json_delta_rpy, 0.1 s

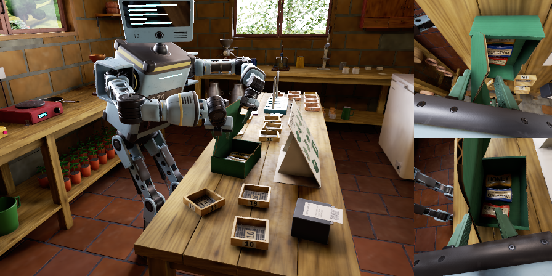R 521 -93 943, -26 58 -77, 91 42 0, 45. L 485 133 943, -6 -63 -78, 99 -10 0, 45. Base. Camera 1175 -1102 1406, -55 75 -37, 81 58 -2

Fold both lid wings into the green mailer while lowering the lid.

{"right": {"position": {"x": -2.7, "y": -13.0, "z": -1.8}, "rotation": {"roll": 0.1, "pitch": 1.2, "yaw": -4.6}}, "left": {"position": {"x": -7.2, "y": 11.5, "z": -2.0}, "rotation": {"roll": -0.4, "pitch": 1.2, "yaw": 4.6}}}
